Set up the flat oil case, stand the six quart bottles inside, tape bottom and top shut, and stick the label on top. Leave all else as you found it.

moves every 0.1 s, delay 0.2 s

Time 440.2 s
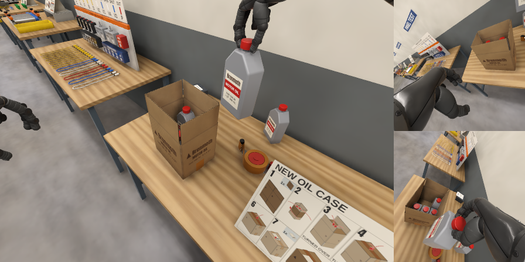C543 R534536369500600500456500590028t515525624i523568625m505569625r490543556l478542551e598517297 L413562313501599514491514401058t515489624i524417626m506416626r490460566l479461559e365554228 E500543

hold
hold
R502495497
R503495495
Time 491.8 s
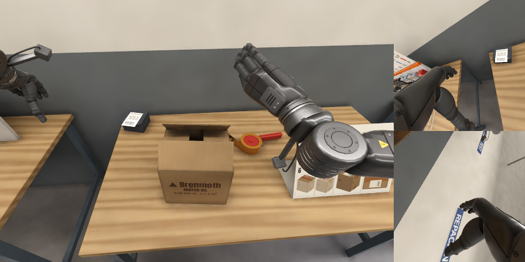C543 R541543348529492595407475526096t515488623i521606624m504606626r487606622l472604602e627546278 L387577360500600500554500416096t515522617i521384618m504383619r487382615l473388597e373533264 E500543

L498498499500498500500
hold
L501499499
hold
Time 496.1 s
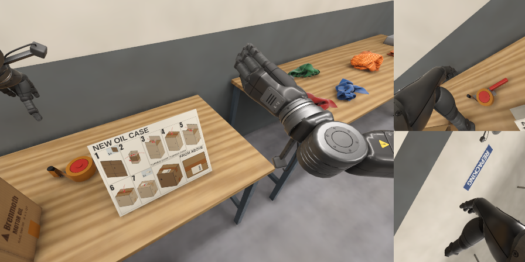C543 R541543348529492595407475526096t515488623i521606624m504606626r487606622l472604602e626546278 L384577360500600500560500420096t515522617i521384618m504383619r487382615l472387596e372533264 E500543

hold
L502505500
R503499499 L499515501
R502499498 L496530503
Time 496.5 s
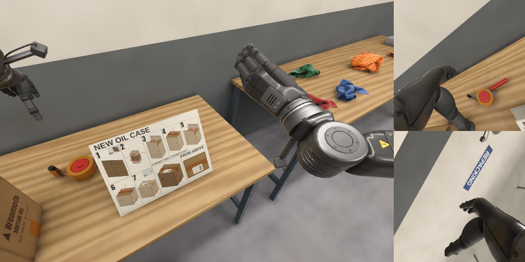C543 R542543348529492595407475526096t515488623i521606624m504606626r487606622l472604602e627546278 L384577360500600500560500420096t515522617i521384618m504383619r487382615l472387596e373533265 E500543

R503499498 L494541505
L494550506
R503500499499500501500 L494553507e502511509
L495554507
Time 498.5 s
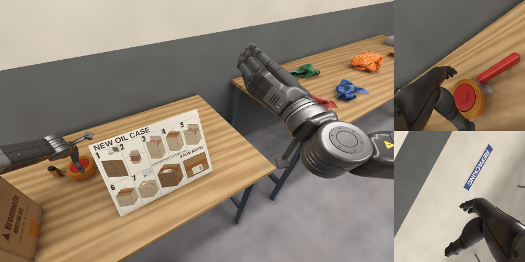C543 R543543348529493595407474527096t515488623i521606624m504606626r487606622l472604602e628546276 L374657370500600500560500420096t515522617i521384618m504383619r487382615l472387596e385563286 E500543

L501498499
hold
hold
hold
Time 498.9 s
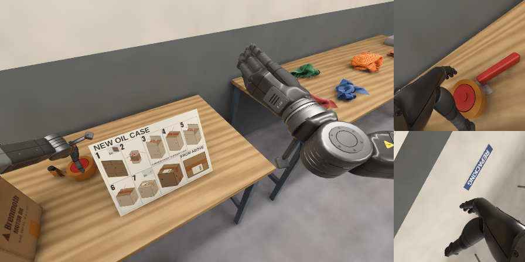C543 R543543348529493595407474527096t515488623i521606624m504606626r487606622l472604602e628546276 L374657371500600500560500420096t515522617i521384618m504383619r487382615l472387596e385564286 E500543

hold
R501499498 L500498499
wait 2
L500503499
L500510499
L500518499
L500521499e510512507
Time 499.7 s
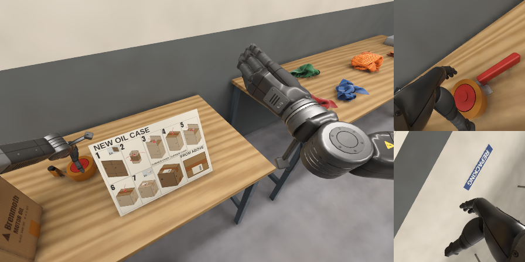C543 R543543347529493595407474527096t515488623i521606624m504606626r487606622l472604602e628546276 L374657371500600500560500420096t515522617i521384618m504383619r487382615l472387596e385564286 E500543

L500519499
L500515499
hold
L500502498
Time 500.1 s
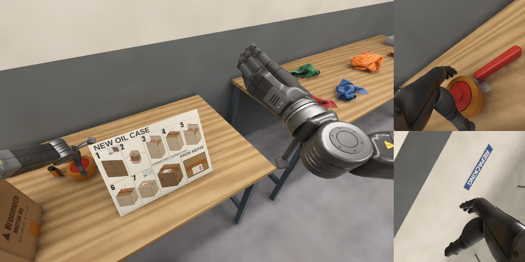C543 R543543348529493595407474527096t515488623i521606624m504606626r487606622l472604602e628546276 L374665370500600500560500420096t515522617i521384618m504383619r487382615l472387596e388568288 E500543

hold
hold
hold
Lt500496503i500504503m500506503r500505503l500505504
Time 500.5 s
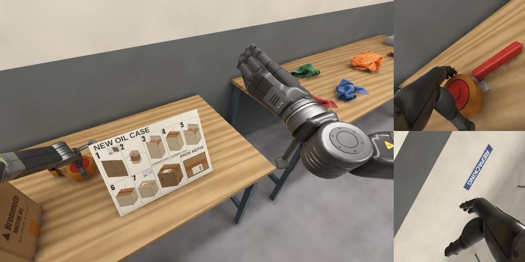C543 R543543347529493595407474527096t515488623i521606624m504606626r487606622l472604602e628546276 L374667370500600500560500420096t515522617i521384618m504383619r487382615l472387596e389570288 E500543

hold
Li500505503m500505503r500505503l500507505
Lt500498501i500507504m500504503r500505503l500507505
Lt500494503m500504503r500505503l500506504
Li500504502m500505502r500505502
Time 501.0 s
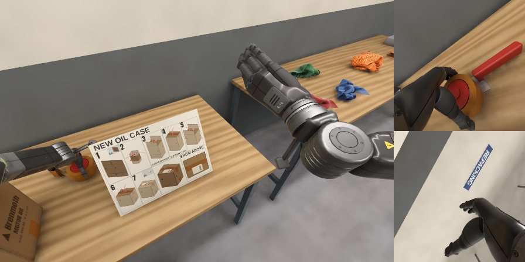C543 R543543347529493595407474527096t515488623i521606624m504606626r487606622l472604602e628546276 L374667370500600500560500420096t515519620i521388621m504389622r487387618l472392600e389570288 E500543

L501499499t500498501i500502500m500506501r500505501
Lt501499499m500506500r500505501l500504502
Lt501499500m500505500r500506500
Lm500505500r500506500l500504502
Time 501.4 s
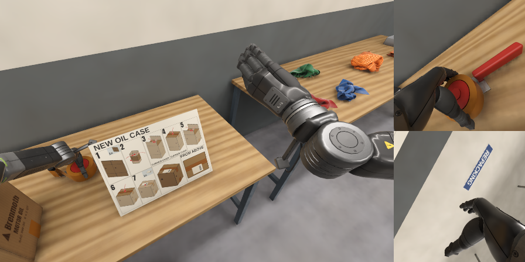C543 R543543348529493595407474527096t515488623i521606624m504606626r487606622l472604602e628546276 L374666371500600500560500420096t515518621i521389622m504394625r488394621l472398604e389570289 E500543

Lm500505500r500505500l500505502
Lt500491503i500507503m500502501l500498499
Lt500473506i500516505m500507501
Lt500455504i500525505m500513500
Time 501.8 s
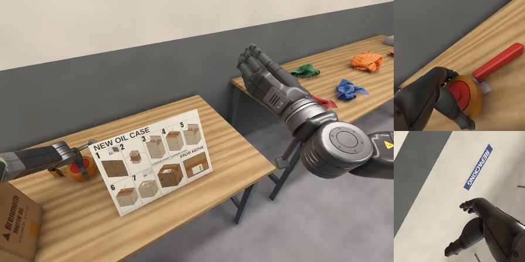C543 R543543348529493595407474527096t515488623i521606624m504606626r487606622l472604602e628546276 L374667371500600500560500420096t515519620i521391623m504399625r488401621l472405607e389570289 E500543

R500499499 Lt501450502i499528505m500517500r500507501
Li499528505r500509501
Lt501455501m501520500r501510501
hold
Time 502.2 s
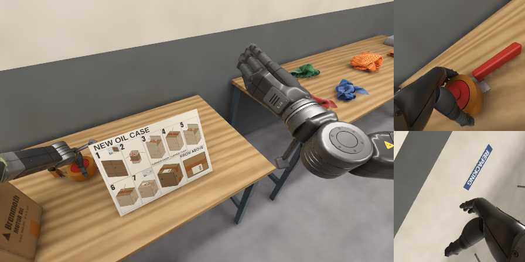C543 R543543348529493595407474527096t515488623i521606624m504606626r487606622l472604602e627546277 L374666371500600500560500420096t515512622i522394624m503397625r487400621l472402605e389570289 E500543

hold
L499496500t499456501i498528505
L499491500
L500486500t497457501
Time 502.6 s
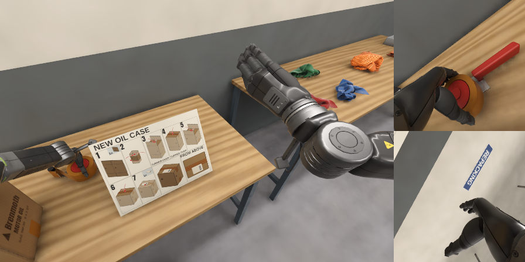C543 R543543348529493595407474527096t515488623i521606624m504606626r487606622l472604602e627546277 L374666371500600500560500420096t517512623i522394624m503396625r487400621l472402605e389569289 E500543

L500484500
L501487499t496457501m502521500r503511501
hold
L501494499
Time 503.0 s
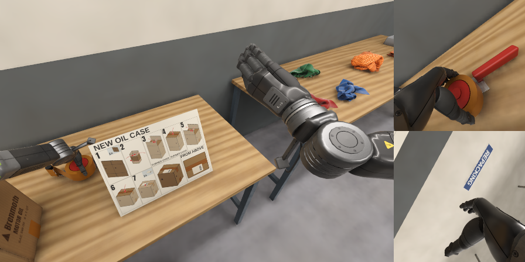C543 R543543347529493595407474527096t515488623i521606624m504606626r487606622l472604602e628546276 L374663370500600500560500420096t517512623i522395624m503396625r486400621l472402605e388567287 E500543

Lt495457501i497527505
hold
hold
hold
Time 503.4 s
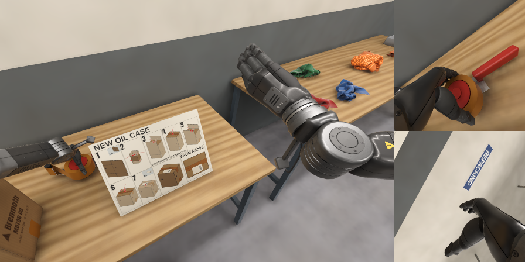C543 R543543347529493595407474527096t515488623i521606624m504606626r487606622l472604602e628546276 L374662370500600500560500420096t517513623i523394624m503396625r486400621l472402605e387566287 E500543

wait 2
L501494499t496457501i496528505m503522500r504511501
L501487499
L502474500500501498500
L506459499500504496500e486476490
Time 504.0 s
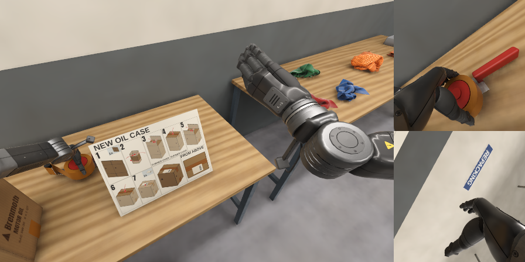C543 R543543347529493595407474527096t515488623i521606624m504606626r487606622l472604602e628546276 L374661370500600500560500420096t516513623i523394624m503396625r486400621l472402605e387566287 E500543

L509447499501507493500e482469484
L514441498501510490500
L516439498500512487500t498459501i495528505r504512502
L517437499500513486500
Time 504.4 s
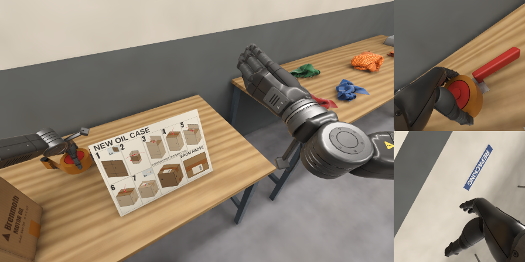C543 R543543347529493595407474527096t515488623i521606624m504606626r487606622l472604602e628546276 L376649370504600500557497418096t514511623i523394624m504396626r487400621l472402605e382558283 E500543

L517438499500513486500
L518438499500513486500t499459502i494528505r504511501
L518438499500513486500
L519437500500513486500e498489495
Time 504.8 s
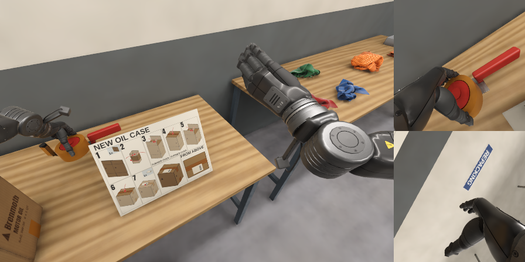C543 R543543347529493595407474527096t515488623i521606624m504606626r487606622l472604602e628546276 L382627370521598498542489410096t514512622i523394624m504396626r487399622l472402605e376550275 E500543

R499499498 L518437499500513486500e500489498
R495500498 L519437499501513486500e502487504
R487502499 L521439499501513486500
R479504499 L524441500500513486500t500459502
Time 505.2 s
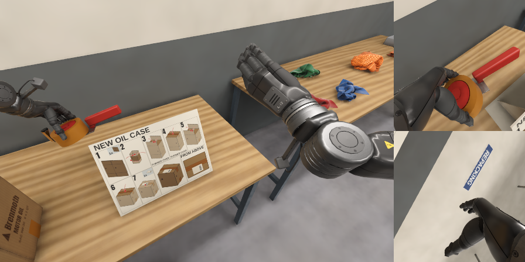C543 R543543347529493595407474527096t515488623i521606624m504606626r487606622l472604602e628546277 L389604370537593493524483405096t514513622i522394624m504396626r487399622l472402605e375547272 E500543

R471505499e474500533 L528445499500513487500
R468506499501501500500e467499536 L533451499500513487500e509492512
R466506499 L540462497500513487500e509493513
R466505498 L547472497500512486500e508496512
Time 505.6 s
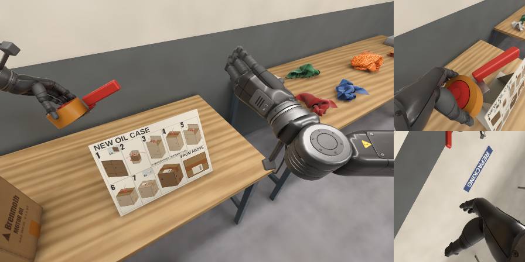C543 R535544348529493595407474527096t515488623i521606624m504606626r487606622l472604602e621546285 L398582370551585485504480402096t514513622i522394624m504396626r487399622l472402605e377543275 E500543

R467507498 L553487496500512487500e507503511
R467506498 L558494496500512487500e508507513
R466506498 L559498495500512487500e508508512
R466506498 L559499494500512487500t500460502i494528505r505511501
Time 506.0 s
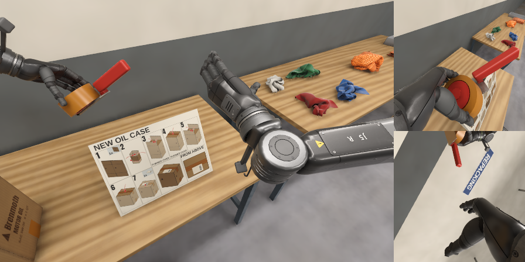C543 R522547348530493595407474527096t515488623i521606624m504606626r487606622l472604602e608547298 L415572368562575476485481403096t514513622i521394624m504396626r487399622l472402605e380542279 E500543

R466504499 L558498494500512487500
R466507499500500499500 L557499493500511487500
R467506498 L557499493500511487500
R468505498e463505512 L557499491500512487500
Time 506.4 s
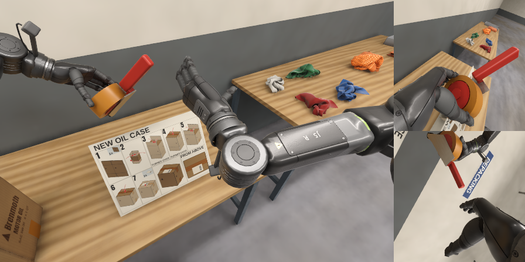C543 R508550348530493595407474528096t515488623i521606624m504606626r487606622l472604602e593549307 L437572366568564465467485407096t515513622i521393624m504397626r487399622l472402605e383545284 E500543

R473504498e469502509 L557500490500512487500e518524519
R481503499 L558501489500512487500e520529518
R490502498 L556506489500511488500e523537518
R496499498 L553507489500511488500e526536517
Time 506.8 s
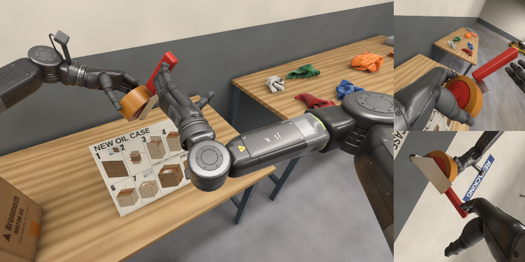C543 R496553348530492595407475528096t515488623i521606624m504606626r487606622l472604602e580552312 L459572363572552454450492413096t515513622i520393624m504397626r487399622l472402605e389552290 E500543

L545510490500509489500e525534514
L533510492500507492500
L519506494500504495500t499461502
hold
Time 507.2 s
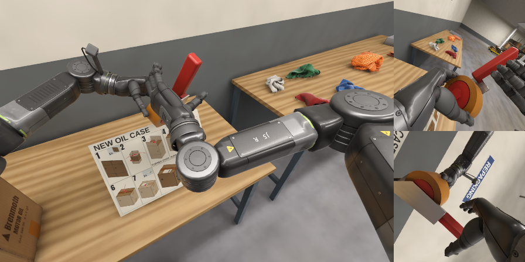C543 R493553347530492595407475528096t515488623i521606624m504606626r487606622l472604602e576552313 L479575359572541444438501422096t515513622i520393624m504397626r487399622l472402605e397565297 E500543

hold
L501497499
hold
L502498499
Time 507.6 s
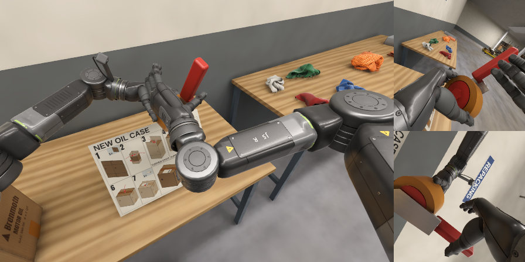C543 R492553347530492595407475528096t515488623i521606624m504606626r487606622l472604602e576552313 L483577357571538441435503424096t515513622i520393624m504397626r487399622l472402605e400568298 E500543

hold
R502499499 L502498498
R502499499 L502499498
hold
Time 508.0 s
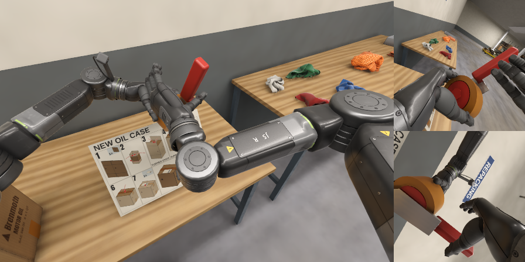C543 R492553347530492595407475527096t515488623i521606624m504606626r487606622l472604602e576552313 L483577358571538441435503424096t515513622i520393624m504397626r487399622l472402605e400568298 E500543

R502499499
hold
hold
R505499504
R509499511501500501500
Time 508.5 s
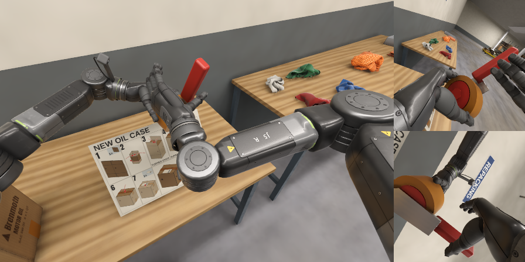C543 R493553348530492595407475527096t515488623i521606624m504606626r487606622l472604602e576552313 L483577357571538441435503424096t515513622i520393624m504397626r487399622l472402605e400568298 E500543

R516499520501500502500
R520500525501500502500
R521499529 Li496529505m502522500r505512502
R519499529e521497493
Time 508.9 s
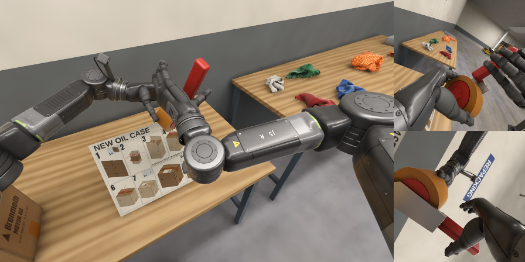C543 R496553353530492595408473527096t515488623i521606624m504606626r487606622l472604602e580552312 L484577358571538441435503424096t515513622i520393624m504397626r487399622l472402605e400568298 E500543

R517498526e515495494
R514498520
R510499513 Lr505511501
R506499508
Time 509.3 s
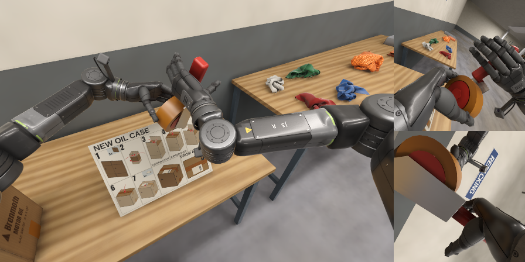C543 R503553364531492595408473527096t515488623i521606624m504606626r487606622l472604602e588551309 L483577357571538441435503424096t515513622i520394624m504397626r487400623l472402605e400568298 E500543

R504499503
Rl501498501
hold
Rl501498501
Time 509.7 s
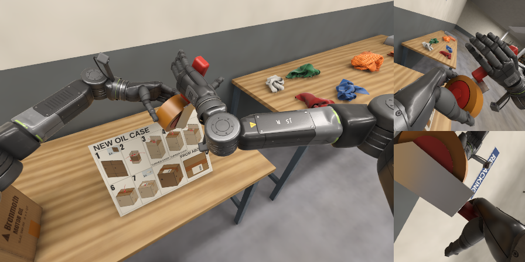C543 R505553367530492595408473527096t515488623i521606624m504606626r487606622l472604602e590551308 L483577357571538441435503424096t516513622i520394624m503397626r487400622l472402605e400568298 E500543

hold
Lt497461502
hold
R500499499
hold
Rl500501500
hold
Rl499502499 Lt496461502m503522500
hold
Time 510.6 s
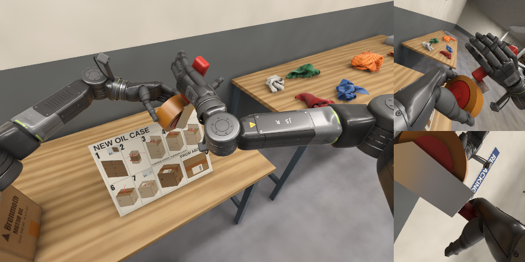C543 R505553367530492595408473527096t515488623i521606624m504606626r487606622l473602603e590551308 L483577357571538441435503424096t516513622i520394624m503397626r487400622l472402605e400568298 E500543

Rt499493497i500499500m500486500r500491501l500488506
Rt498484493i501489503m499480501r499480503l497488506
Ri502481505m499484502r497480502l496488505
Ri503480503m499481498r497480500
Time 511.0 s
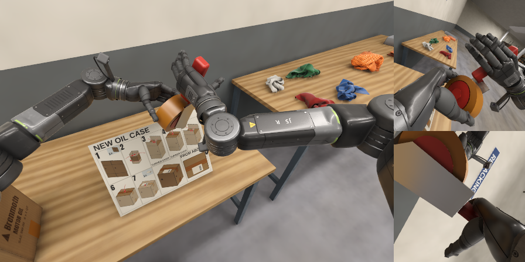C543 R505553367530492595408473527096t515484621i521605625m504598626r487601623l472596606e590551308 L483577357571538441435503424096t516513622i520394624m504397626r487400622l472402605e400568298 E500543

Ri502480502m501481497r499481498
Ri501480500m501482496r501481497l500498501
Ri501480498m501483494r502482496l499495501
Ri500480497m501483493r503483494
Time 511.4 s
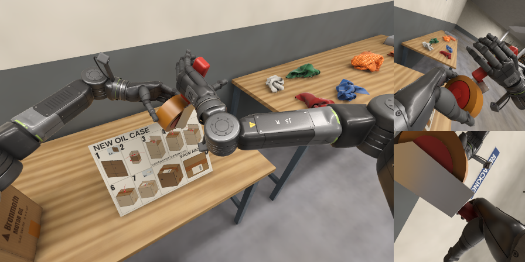C543 R505553367531492595408473527086t513475618i524579629m504573624r485573623l468588610e590551308 L484577357571538441435503424096t516513622i520394624m504397626r487400622l472402605e400568298 E500543

Ri498481495m501484492r503484493
Ri496482494m500485491r502484492 Lt495461502i497527505
Ri496483492m500486489r502485490
Ri497483491m501487489r502486489
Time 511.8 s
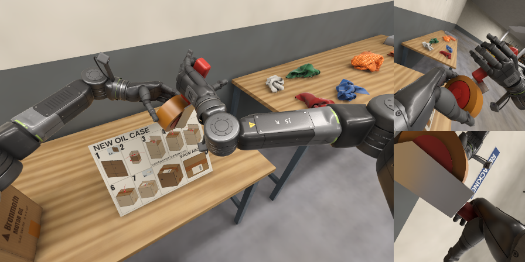C543 R505553367531492595408473527063t513475617i523553625m505552615r488551615l467583611e590551308 L484577357571538441435503424096t516513622i520394624m503397626r487400622l472402605e400568298 E500543

Ri498484490m500489488r502488488
Rt500498499i500496496m500494491r501495493l504500499
Ri500503499m500491487r501491488l503486501
Ri500505501m500492486r501491487l501483501
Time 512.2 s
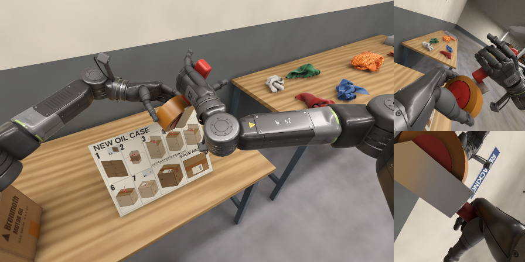C543 R505553367531492595408473528045t513474617i519532614m505535601r491533601l467583611e590551308 L484577357571538441435503424096t515513622i521394624m504397626r487399622l472402605e400568298 E500543

Ri500502500m500494488r501492486l501483500
Ri500501500m500499492r501496490l505484498
Rm500501494r500499492l506485497
Ri500502500m500502495r500500494l506486495
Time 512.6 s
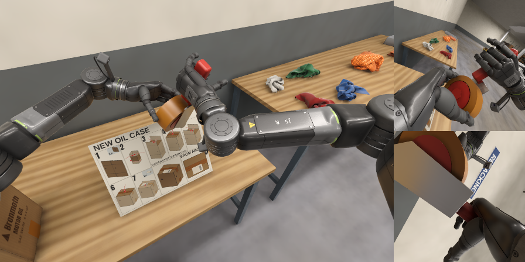C543 R505553367531492595408473528042t513475617i520537614m505527585r492524586l470564611e590551308 L483577357571538441436503424096t515513622i521394624m504397626r487399622l472402605e400568298 E500543

Rm500502495r500501495l506486494
Ri500502499m500502495r500502495l505487493
Rm500502495r500502495l505487492
Rm500503495r500502495l505488491
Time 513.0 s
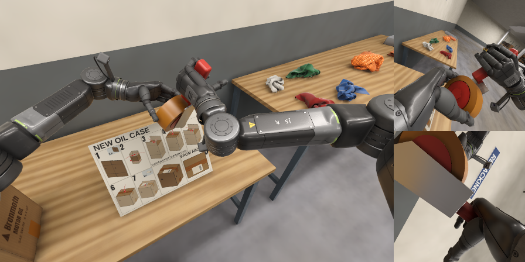C543 R505553367531492595408473528045t513474617i520539614m505530578r492524578l478545605e590551308 L483577357571538441436503424096t515513622i521394624m504397626r487399622l472402605e400568298 E500543

R501498499500500501500m500503496r499502495l503492492
Rm500503496r499503495l502495494
Rm500503496r499503496l502497495
Ri500494493m500503496r500503496l500502498
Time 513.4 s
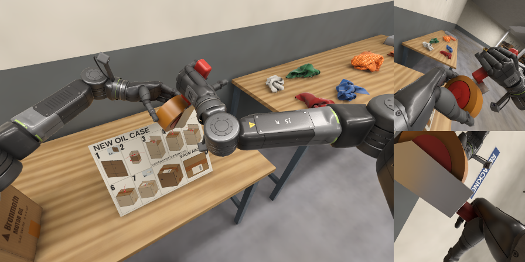C543 R505553367531492595408472528047t513474617i520539613m505533572r491527570l483532595e590551308 L483577357571538441436503424096t515513622i521394624m504397626r487399622l472402605e400568298 E500543

Ri500492492m500503496r500503496l502498495
Ri500493492m500504496r500504496l502497494
Ri499496493m500504496r499504497l502497493
R501499498i498498494m500504496r499504497l501498494
